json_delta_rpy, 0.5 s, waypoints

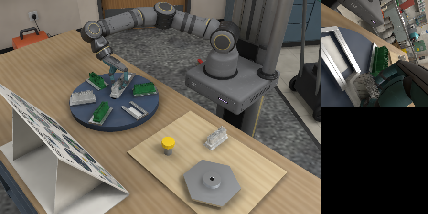R 493 -148 47, 28 17 -95, -53 85 0, 16, tips 13 22 104, 17 51 105, 1 51 105. Base. Camera 1036 654 726, -53 -56 -63, -73 69 0

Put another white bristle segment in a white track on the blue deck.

{"arm": {"position": {"x": -30.6, "y": -17.3, "z": -0.1}, "grip": 0.02, "thumb": {"thumb_x": 4.3, "thumb_y": 37.6, "thumb_z": -18.9}, "index": {"index_x": -1.0, "index_y": -24.0, "index_z": -12.0}, "middle": {"middle_x": 3.0, "middle_y": -13.0, "middle_z": -6.0}}}
